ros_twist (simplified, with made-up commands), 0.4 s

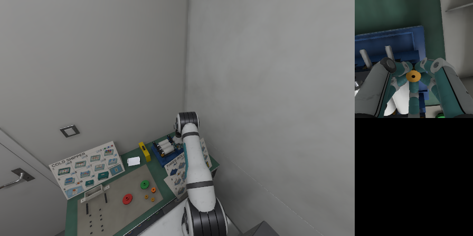R 620 -275 142, 0 0 -100, -47 88 0, 20, tips 0 -18 146, 16 -6 146, 10 14 146, -11 16 146, -18 -5 146. Base. Camera 17 137 1033, 67 -44 -60, -55 -83 0

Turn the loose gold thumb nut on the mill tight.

twist: {linear: {x: -0.001, y: 0.001, z: 0.000}, angular: {x: 0.00, y: 0.00, z: -1.99}}
gripper: {position: 0.005}
thumb: {thumb_x: 0.000, thumb_y: 0.006, thumb_z: -0.003}
index: {index_x: -0.009, index_y: 0.006, index_z: -0.007}
middle: {middle_x: -0.007, middle_y: -0.010, middle_z: -0.008}
ring: {ring_x: 0.007, ring_y: -0.011, ring_z: -0.009}
little: {little_x: 0.013, little_y: 0.002, little_z: -0.007}
cmd_vel: {linear: {x: 0.000, y: 0.000}, angular: {z: 0.000}}
